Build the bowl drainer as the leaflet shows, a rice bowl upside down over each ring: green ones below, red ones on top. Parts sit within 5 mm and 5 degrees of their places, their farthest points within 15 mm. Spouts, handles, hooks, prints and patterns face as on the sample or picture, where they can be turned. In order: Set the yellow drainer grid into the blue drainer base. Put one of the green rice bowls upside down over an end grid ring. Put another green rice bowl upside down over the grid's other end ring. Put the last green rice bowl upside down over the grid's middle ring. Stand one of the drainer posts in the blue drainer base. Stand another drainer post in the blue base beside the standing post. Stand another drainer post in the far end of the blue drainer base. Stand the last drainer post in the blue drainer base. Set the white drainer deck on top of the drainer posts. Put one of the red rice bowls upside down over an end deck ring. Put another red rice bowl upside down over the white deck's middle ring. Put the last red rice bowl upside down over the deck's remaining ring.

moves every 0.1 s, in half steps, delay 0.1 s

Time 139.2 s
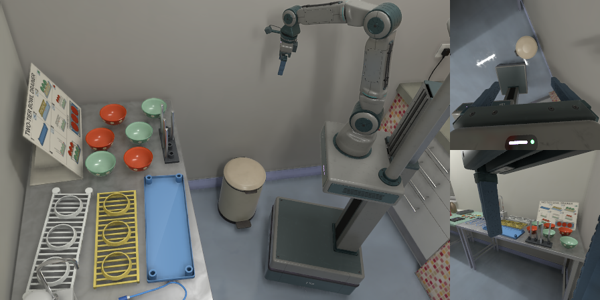C546 R590734603500600500514500599110e649644547

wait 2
B499500501
B495500508
B486500521
B476499537
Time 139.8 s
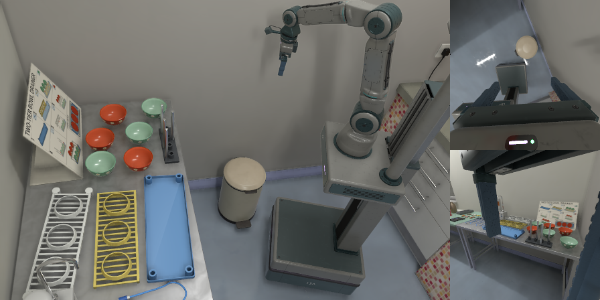C546 R590734602500600500513500599110e650644547

R503498497 B468498551
B462498560
B456497566
B452497571
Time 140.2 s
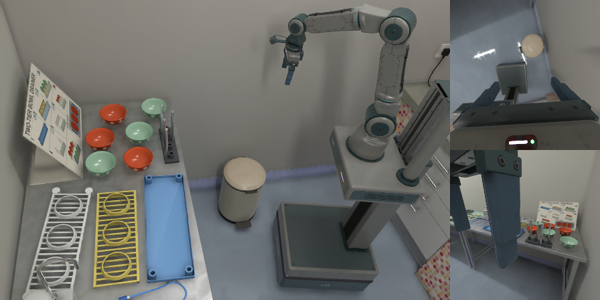C546 R594734587500600500500500600110e661644541

R502498499 B451497574
B452497573
B454497570
B458497564
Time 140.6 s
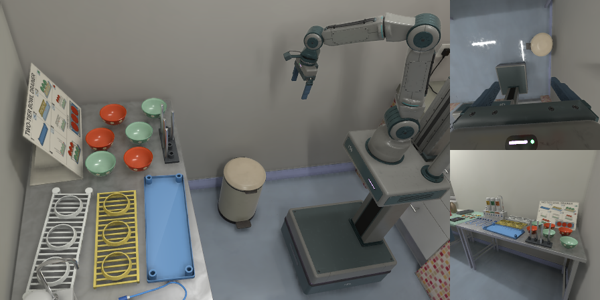C546 R606734563500600500475500597110e680644535

B464498554
R499502503 B472498542
B481499528
B490499514
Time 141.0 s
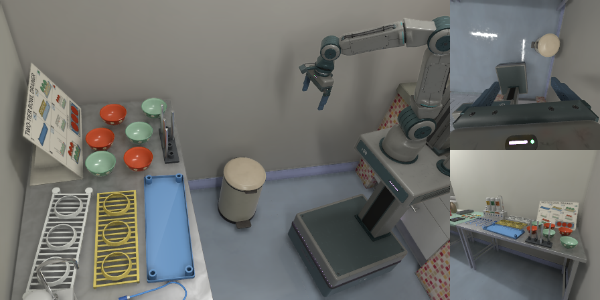C546 R617734550500600500461500592110e696644533

R499500502 B499499503
B508499501
B516499502
B524499504
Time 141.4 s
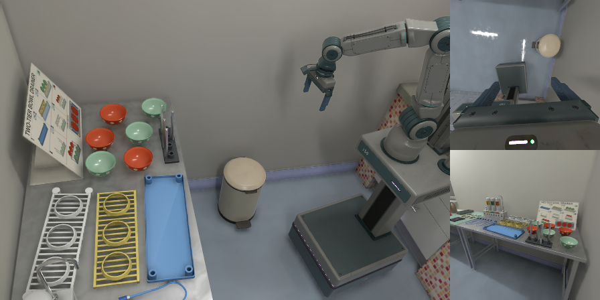C546 R617734549500600500460500592110e698644533

B532500506
B539500508
B546500509
B552500507
